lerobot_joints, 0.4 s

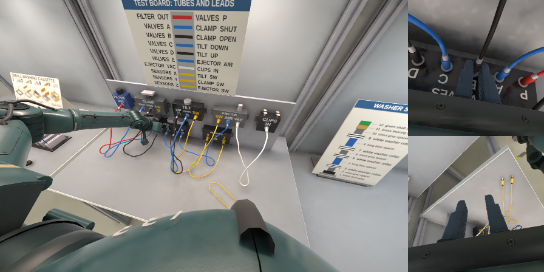R joints 120 118 -101 122 106 -97 -52, 261 -437 281, 19 34 -92, -88 47 -1, 28. L joints 80 59 -113 79 63 -27 43, 587 413 69, 58 0 -81, -1 100 -1, 10. Torso joints 499. Base. Head 15 45. Camera 108 21 590, 68 18 -71, 26 -97 0
{"right_j1.pos": 120.5, "right_j2.pos": 118.4, "right_j3.pos": -100.9, "right_j4.pos": 122.4, "right_j5.pos": 105.6, "right_j6.pos": -97.4, "right_j7.pos": -52.2, "right_grip.pos": 26, "left_j1.pos": 80.2, "left_j2.pos": 59.1, "left_j3.pos": -113.2, "left_j4.pos": 79.4, "left_j5.pos": 62.9, "left_j6.pos": -26.9, "left_j7.pos": 43.4, "left_grip.pos": 9, "t1.pos": 499.4, "forward.pos": 0.0, "left.pos": 0.0, "turn_left.pos": 0.0, "pan.pos": 15.0, "tilt.pos": 45.0}

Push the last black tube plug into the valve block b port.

{"right_j1.pos": 120.4, "right_j2.pos": 117.9, "right_j3.pos": -101.2, "right_j4.pos": 122.2, "right_j5.pos": 105.6, "right_j6.pos": -97.1, "right_j7.pos": -52.0, "right_grip.pos": 26, "left_j1.pos": 80.0, "left_j2.pos": 55.8, "left_j3.pos": -112.9, "left_j4.pos": 74.4, "left_j5.pos": 67.0, "left_j6.pos": -26.2, "left_j7.pos": 39.4, "left_grip.pos": 0, "t1.pos": 499.4, "forward.pos": -0.1, "left.pos": 0.0, "turn_left.pos": 0.0, "pan.pos": 15.0, "tilt.pos": 45.0}
